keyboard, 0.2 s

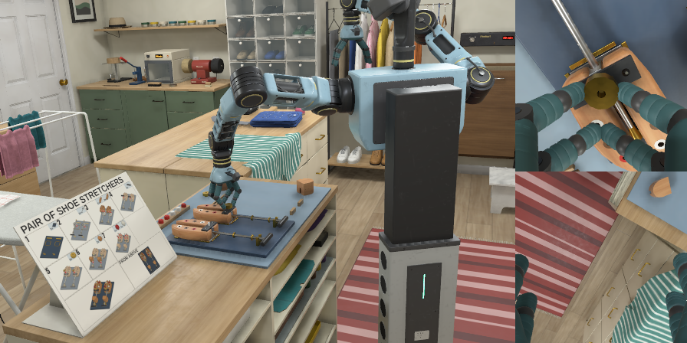R 345 230 2012, 0 100 0, -100 0 -9, 112, tips 19 -66 131, 19 66 131, -19 66 131, -19 -66 131. L -144 642 1652, 0 100 0, -79 0 -61, 20, tips 19 18 131, 19 -18 131, -19 -6 127, -19 6 127. Base. Camera 1605, -2 31 95, 100 5 0

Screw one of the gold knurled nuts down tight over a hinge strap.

L> d8 f1 w1 e25 x15 thumb -1 3 0 index 0 -4 2 middle 0 -3 1 ring 0 3 1
